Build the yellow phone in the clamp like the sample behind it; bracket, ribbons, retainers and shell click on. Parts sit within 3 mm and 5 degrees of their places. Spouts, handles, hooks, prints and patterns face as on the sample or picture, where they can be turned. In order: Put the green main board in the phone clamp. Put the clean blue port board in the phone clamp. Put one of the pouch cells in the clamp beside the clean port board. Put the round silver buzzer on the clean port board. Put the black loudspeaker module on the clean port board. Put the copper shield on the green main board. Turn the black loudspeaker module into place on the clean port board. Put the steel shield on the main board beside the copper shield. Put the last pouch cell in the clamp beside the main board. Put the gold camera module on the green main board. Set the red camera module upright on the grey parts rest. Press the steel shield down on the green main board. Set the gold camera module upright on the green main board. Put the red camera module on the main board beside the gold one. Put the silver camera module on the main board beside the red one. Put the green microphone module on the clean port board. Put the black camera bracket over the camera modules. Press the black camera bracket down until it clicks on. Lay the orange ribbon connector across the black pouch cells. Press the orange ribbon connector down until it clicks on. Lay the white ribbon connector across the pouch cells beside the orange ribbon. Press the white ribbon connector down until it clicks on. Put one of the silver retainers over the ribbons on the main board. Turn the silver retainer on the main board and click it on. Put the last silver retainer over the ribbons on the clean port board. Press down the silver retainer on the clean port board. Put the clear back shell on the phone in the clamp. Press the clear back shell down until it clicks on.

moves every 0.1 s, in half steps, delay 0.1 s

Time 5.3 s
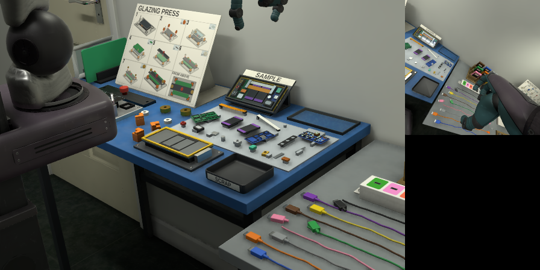C524 R525557490494599491579510561041t515507621i515582616m506543574r490540566l479539560e428473495

R520574571455510501500t501511491i502490497
R524576583456506493500t500511497i501488500
R525576596457500485500t501510499i501488500
R523574608462494476500t501509499i500495500
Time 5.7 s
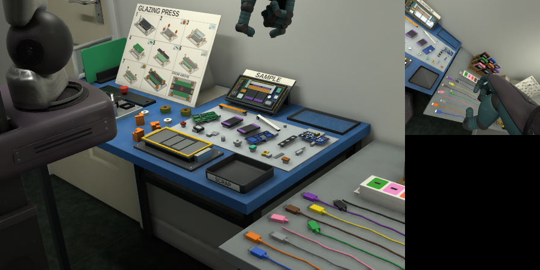C524 R528569499490594468582526551021t517521607i517569608m506543574r490540566l479539560e433473495

R520570617470488472500i501495500
R513566624477482470500t500505500
R508564626485476471500t499496500i500497499
R500562625491472471500t500499499i501495498m500500498r500500498l500501498
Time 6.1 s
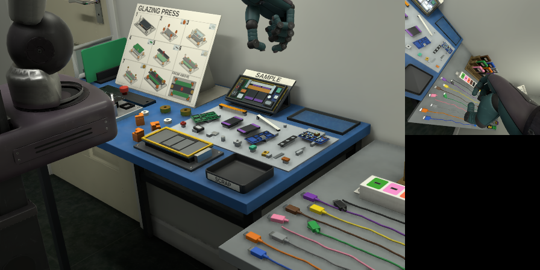C524 R532580517504587450583525550008t518530606i518562608m506543574r490540566l479539560e443475500

R494560623497470473500t501502500i499500500m500501500r500501500l500501500
R486560622502468477500t501504500i500501500r500500501
R481560620505466480500t500504501r500500501l500500501
R473558618508464484500t500501499i500498499
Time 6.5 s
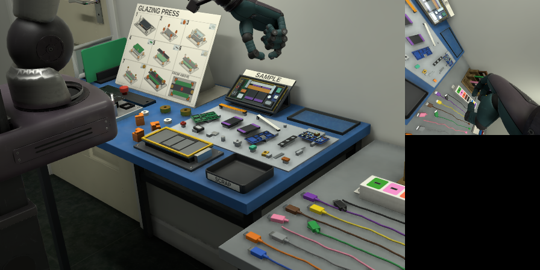C524 R532590537524583449577516562007t518531606i518560608m506544574r490540566l479540559e449477511

R467558616511462487500t500502500i500500501
R462558614513460492500t500502499i500498500
R456560612515460495500t500501500i500501500
R453562609515458499500i500501500
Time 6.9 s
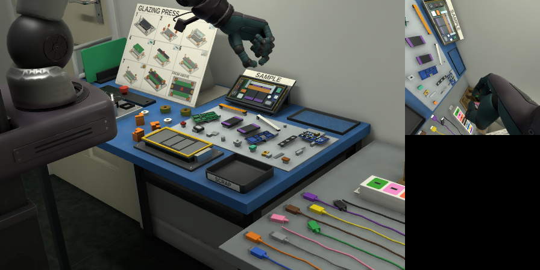C524 R528600557540582459563508577004t518533606i518560608m506544574r490540566l478539560e453481522

R448562605518458504500
R446562600518456509500
R443560594517456512500
R444560586516456516500
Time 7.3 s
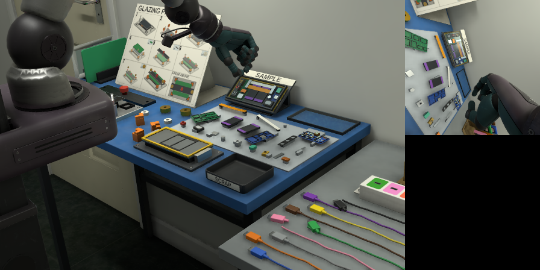C524 R521611575547585476544501590004t518533606i518561608m506544574r490540566l478539560e464487525

R444558580513456517500e605562474
R447558572512458521500e613572462
R449556565508460524500e617582452
R454554558507460528500e608586453
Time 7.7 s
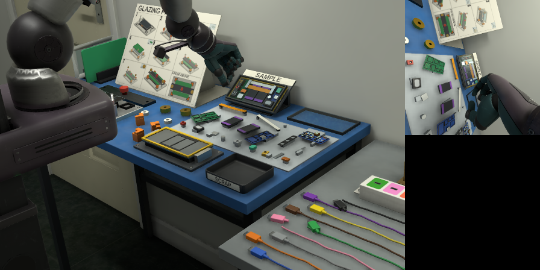C524 R511621589542590493521498598004t518533606i518561608m506544574r490540566l478539560e479496523

R458550553504462529500e595588459
R464550549502462530500e577584474
R467548546500464530500e557576495
R473548541496464530500
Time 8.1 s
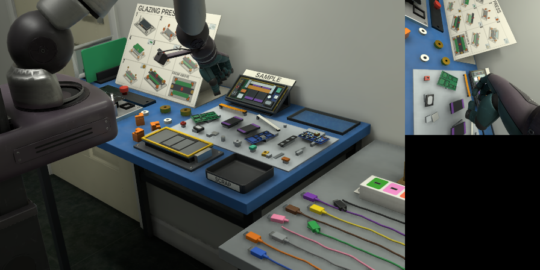C524 R503630599528596502500498600004t518533606i518561608m506544574r490540566l478539560e494509517

R476548538493466531500
R480544531491468531500e501538558
R487538525490472528500
R491530520489476524500
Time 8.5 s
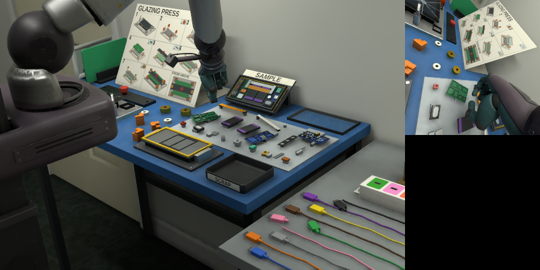C524 R498639605510599502481500598004t518533606i518561608m506544574r490540566l478539560e498518522

R495522515491482518500e481516559
R497514508493488513500e487514544
R499506502e491506525
hold
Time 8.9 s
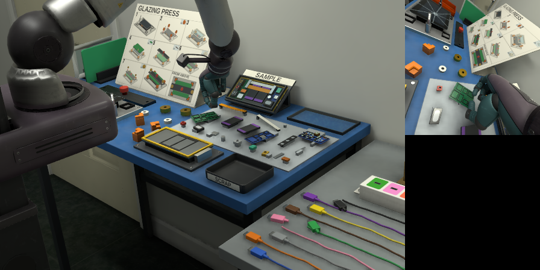C524 R497643608498600498469502595004t518533606i518561608m506544574r490540566l478539560e496521532

R499500497
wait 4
R499498496
hold
R499496497
hold
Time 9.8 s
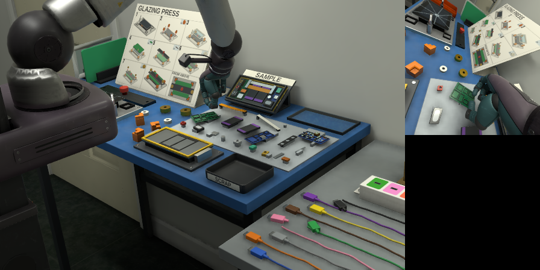C524 R497644608497600497468502595004t518533606i518561608m506544574r490540566l478539560e495521533

hold
R499498497
hold
R499504497
R499514497
R499522497
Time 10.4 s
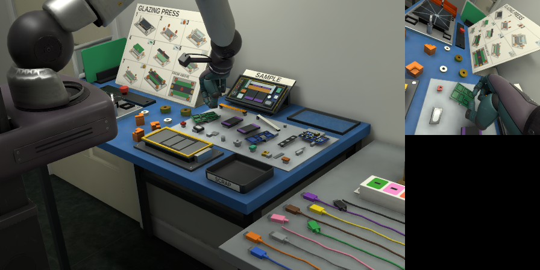C524 R497643608497600497468502595004t518533606i518561608m506544574r490540566l478539560e495521533

R499528496e504520514
R499528496500498500500e501520515
R498528495e500520517
R499524497e502518511
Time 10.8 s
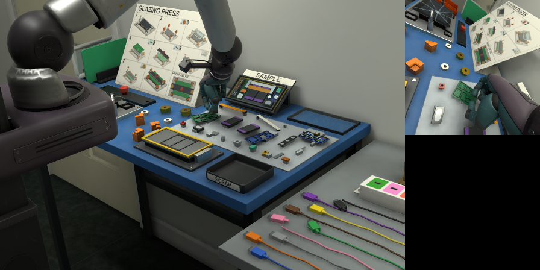C524 R496648608497600497468502595004t518533606i518561608m506544574r490540566l478539560e496524534

hold
hold
hold
hold
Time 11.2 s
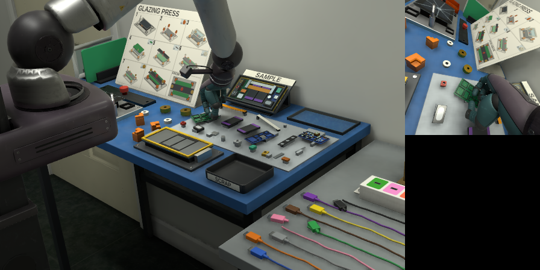C524 R496651608497600497467502595004t518533606i518561608m506544574r490540566l478539560e496526536

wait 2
R498498499
R498500499
R498502499
R499504497
R499504497
R499504497
R499504497
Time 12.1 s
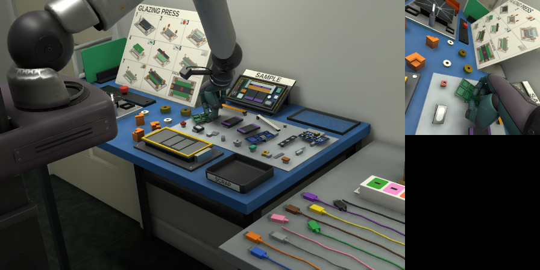C524 R496652608497600497467502595004t518533606i518561608m506544574r490540566l478539560e496527536

R499504497
hold
hold
Rt500504500i500496500
hold
